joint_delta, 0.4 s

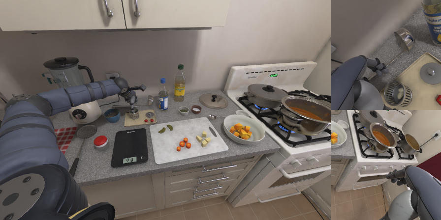R joints 85 76 -44 109 83 -98 29, 465 -396 1262, 0 0 -100, 100 0 0, 96, tips 15 -12 123, 21 106 124, 4 106 125, -13 107 122, -28 104 102. L joints 86 77 -94 87 61 -58 54, 564 553 1005, 0 -1 -100, -83 -56 1, 79, tips 16 1 124, 24 -91 126, 6 -95 125, -10 -40 66, -22 -39 60. Torso joints 749. Base. Head 32 38. Camera 124 46 1474, 67 42 -61, 53 -85 0

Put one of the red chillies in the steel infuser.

L489514512501594578292466t499482500i500516500m500519500r500500500l500500500 B500500500
